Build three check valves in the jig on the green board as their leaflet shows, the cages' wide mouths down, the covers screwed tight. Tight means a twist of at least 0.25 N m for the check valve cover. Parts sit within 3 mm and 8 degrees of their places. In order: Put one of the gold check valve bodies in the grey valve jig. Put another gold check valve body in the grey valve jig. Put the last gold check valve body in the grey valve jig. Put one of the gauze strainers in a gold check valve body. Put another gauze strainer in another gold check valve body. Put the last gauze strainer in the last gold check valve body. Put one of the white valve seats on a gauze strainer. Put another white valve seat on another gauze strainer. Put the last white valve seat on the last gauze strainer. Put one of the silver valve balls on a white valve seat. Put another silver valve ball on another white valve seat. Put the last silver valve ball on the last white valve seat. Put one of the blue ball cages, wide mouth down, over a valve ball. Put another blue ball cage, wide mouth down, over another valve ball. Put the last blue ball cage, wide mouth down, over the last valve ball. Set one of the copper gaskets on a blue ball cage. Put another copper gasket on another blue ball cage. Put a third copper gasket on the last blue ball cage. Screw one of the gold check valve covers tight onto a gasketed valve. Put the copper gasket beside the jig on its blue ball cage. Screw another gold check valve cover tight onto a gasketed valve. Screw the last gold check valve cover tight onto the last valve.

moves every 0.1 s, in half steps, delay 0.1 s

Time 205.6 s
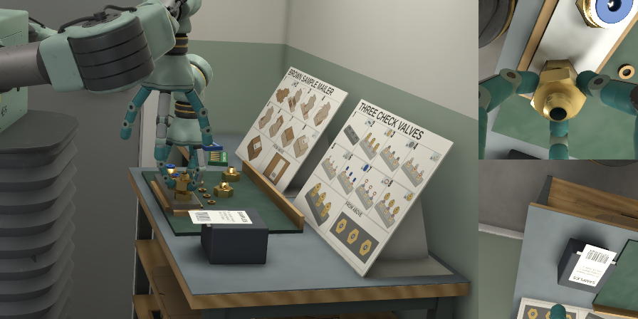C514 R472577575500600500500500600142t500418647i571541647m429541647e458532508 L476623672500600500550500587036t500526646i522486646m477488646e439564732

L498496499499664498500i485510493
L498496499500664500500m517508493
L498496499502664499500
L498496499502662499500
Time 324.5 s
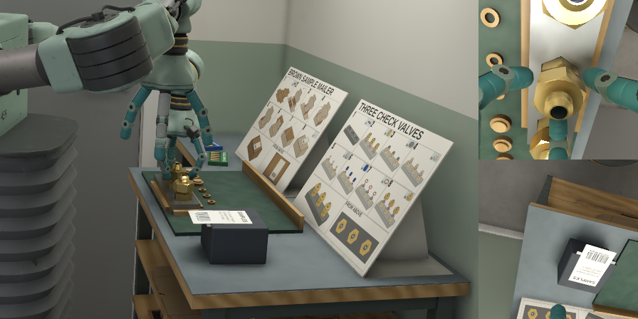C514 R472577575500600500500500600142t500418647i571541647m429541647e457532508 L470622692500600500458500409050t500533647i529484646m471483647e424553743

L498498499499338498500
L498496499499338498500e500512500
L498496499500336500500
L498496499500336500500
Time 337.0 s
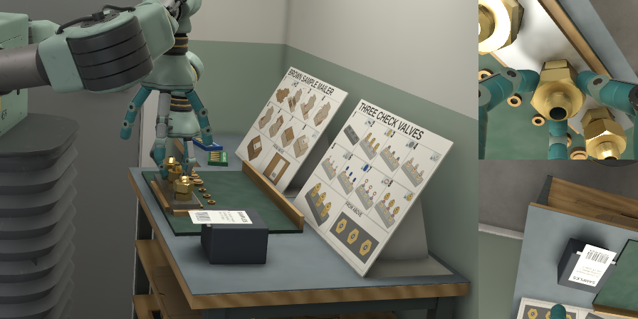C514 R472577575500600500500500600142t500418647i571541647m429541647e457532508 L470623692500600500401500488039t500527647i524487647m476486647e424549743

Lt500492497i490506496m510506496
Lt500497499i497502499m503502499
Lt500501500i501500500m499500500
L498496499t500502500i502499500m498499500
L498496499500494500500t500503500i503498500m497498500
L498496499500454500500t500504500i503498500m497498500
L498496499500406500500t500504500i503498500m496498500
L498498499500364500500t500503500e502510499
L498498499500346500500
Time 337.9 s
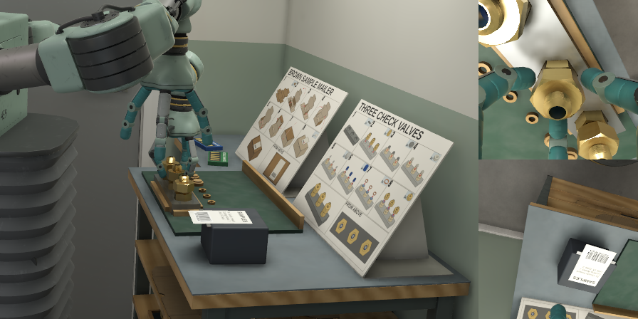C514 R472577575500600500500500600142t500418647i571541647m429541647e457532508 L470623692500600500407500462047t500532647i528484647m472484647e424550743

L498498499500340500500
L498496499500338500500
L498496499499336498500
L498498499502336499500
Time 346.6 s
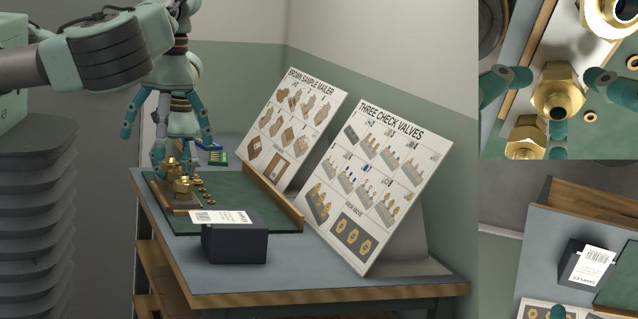C514 R472577575500600500500500600142t500418647i571541647m429541647e457532508 L470623692500600500509500600049t500533647i529484647m472484647e422565743

L498498499500344500500
L498498499500386500500
L498498499500434500500
hold
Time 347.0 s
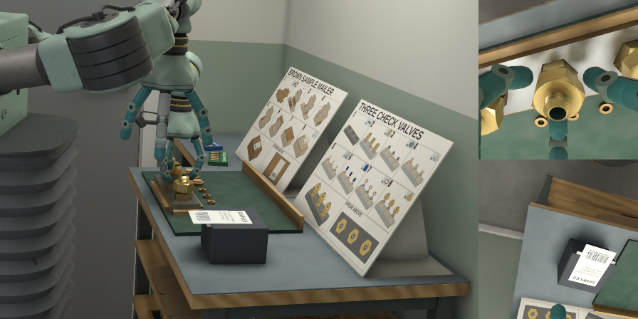C514 R472577575500600500500500600142t500418647i571541647m429541647e457532508 L470623692500600500444500583049t500533647i529484647m472484647e422569743

hold
hold
hold
Lt500496500i496502500m505503500
Lt500495500i495503500
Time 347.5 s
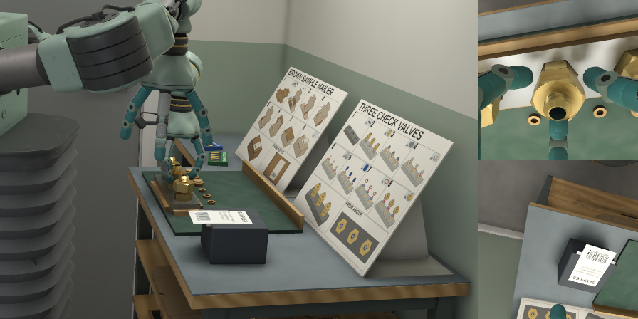C514 R472577575500600500500500600142t500418647i571541647m429541647e457532508 L470623692500600500441500581048t500532647i528484647m473484647e422569743

Lt500495500i495503500m506503500
L499496498500508500500t500495500i495503499m506503499
L499496498500544500500t500495500i495503500m501501499
L498498499500586500500t500497499i495503498m506504497
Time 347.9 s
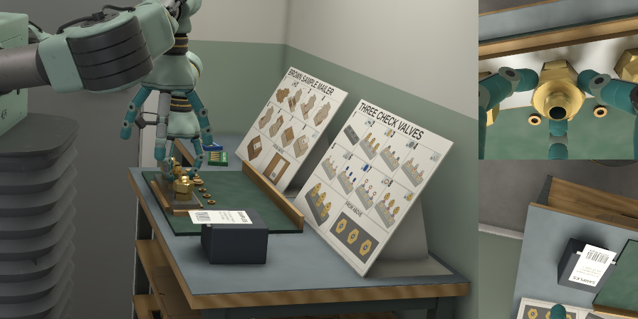C514 R472577575500600500500500600142t500418647i571541647m429541647e457532508 L470623692500600500445500583038t500527647i524486647m476487647e422569743

L498498499500622500500t500489495i485509493m517509492
L498498499500638500500t500485493i480512489m523512489
L498496499502644499500i481512490
L498496499499646498500m522511490
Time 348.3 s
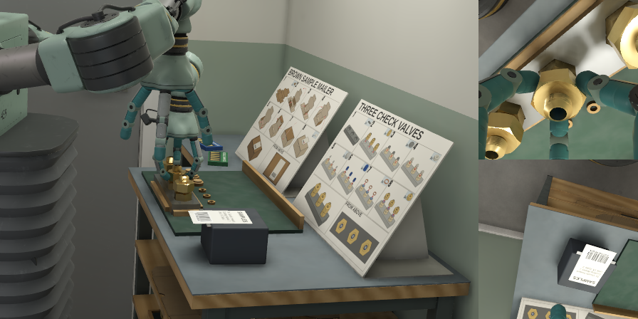C514 R472577575500600500500500600142t500418647i571541647m429541647e457532508 L470623692500600500509500600036t500526646i522487646m477488647e422566743

L498496499500648500500
L498496499500648500500m521510490
L498496499502648499500e506472500
L498496499500648500500t500483493i479512489m524512488
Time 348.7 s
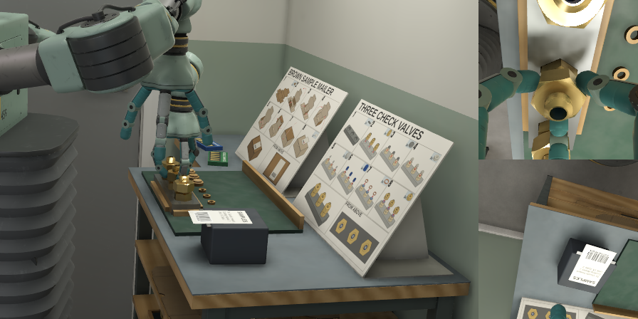C514 R472577575500600500500500600142t500418647i571541647m429541647e457532508 L470623692500600500577500564036t500526646i522487646m477487647e423563743

L498496499500648500500t500486494i481511491m521511490
L498496499500648500500t500483493i479512489m524512488
L498496499500648500500t500481492i476514487m526513486
L498496499500648500500t500479490i474515485m528515484
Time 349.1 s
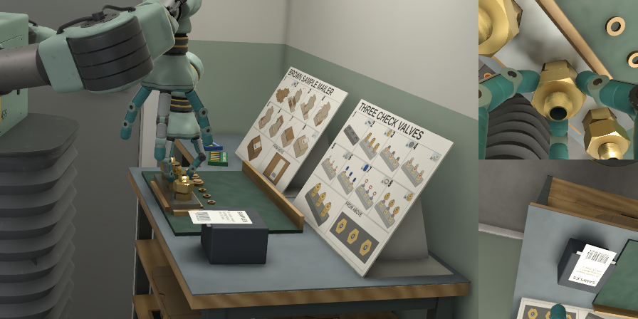C514 R472577575500600500500500600142t500418647i571541647m429541647e457532508 L470624692500600500599500490035t500526646i522487646m478488647e423559744

L498496499500648500500
L498496499500648500500
L498496499500648500500
L498496499500648500500
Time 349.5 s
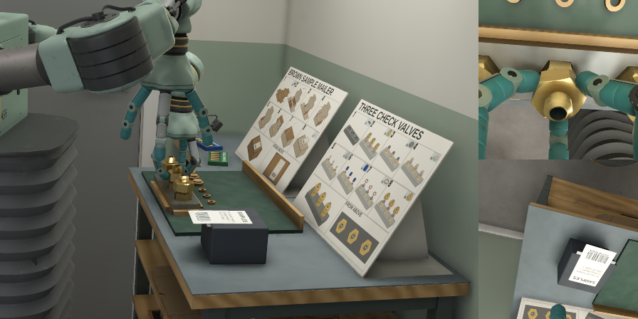C514 R472577575500600500500500600142t500418647i571541647m429541647e457532508 L470624692500600500563500422035t500525646i522488646m478488646e423556743

L498496499499648498500t500481492i476513487m526513487
L498496499499648498500t500486494i481511491m521510490
L498496499500648500500
L498496499502642499500e509478493
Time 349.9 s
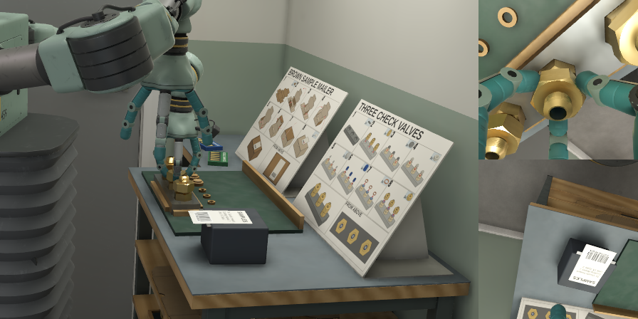C514 R472577575500600500500500600142t500418647i571541647m429541647e457532508 L470624692500600500489500401035t500526646i523488646m478487647e423554743

L498496499502614499500
L498496499500584500500
L498496499500558500500
L498496499500546500500t500484494i479511490m522511490
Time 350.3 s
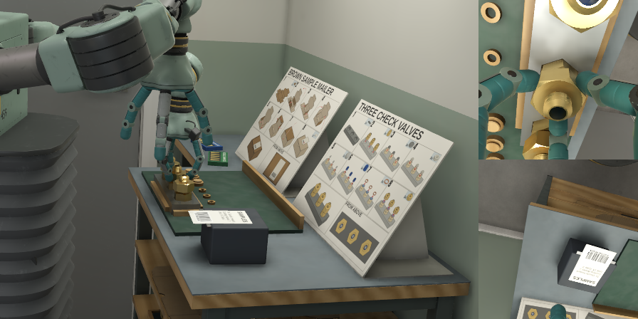C514 R472577575500600500500500600142t500418647i571541647m429541647e457532508 L470624692500600500439500421036t500526646i523487646m478487647e424552743

L498496499500540500500t500482492i477513487m524512487
L498496499500538500500t500480491i475515485m527514485
L498496499500538500500t500479490i474516484m528514484
L498496499500540500500i475516485
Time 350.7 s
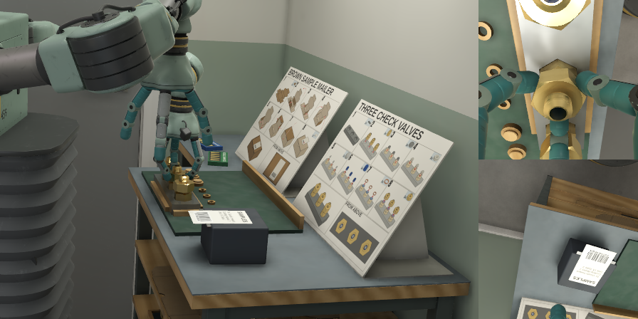C514 R472577575500600500500500600142t500418647i571541647m429541647e457532508 L470624692500600500424500435035t500526646i522487646m477488647e424551743

L498496499500540500500m529513484
L498496499500540500500
L498496501500540500500
L498496501500538500500
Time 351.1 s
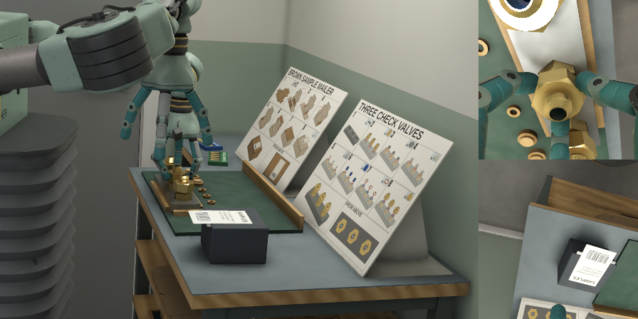C514 R472577575500600500500500600142t500418647i571541647m429541647e457532508 L470624692500600500412500452035t500525646i521485646m476489647e424550743

L498496501500532500500i477519485m530511484
L498496501500526500500
L498496501500520500500m531509484
L498496501500518500500
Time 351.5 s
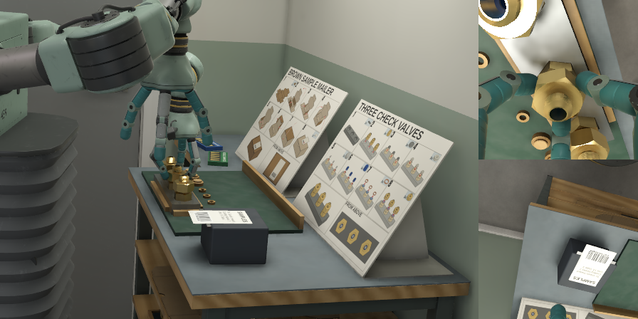C514 R472577575500600500500500600142t500418647i571541647m429541647e457532508 L470624692500600500406500465035t500525646i521485646m476490647e424550743

L498496501500516500500i478521485m532509484
L498496501499516498500
L498498499500500500500i478523485m532508484
hold
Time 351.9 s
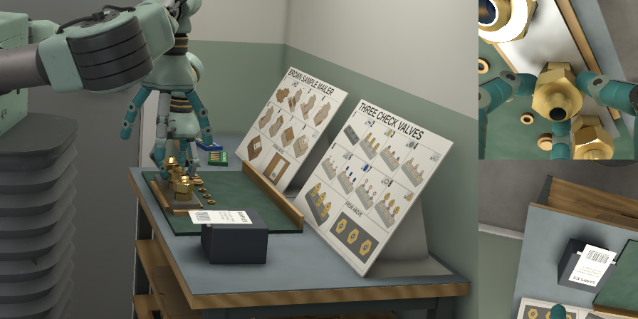C514 R472577575500600500500500600142t500418647i571541647m429541647e457532508 L470624692500600500404500471036t500526646i521484646m476490647e424550743

hold
Li479523485m533507484
hold
Lt499480491i478521485m531509484
Lt500490497i489510495m515505495
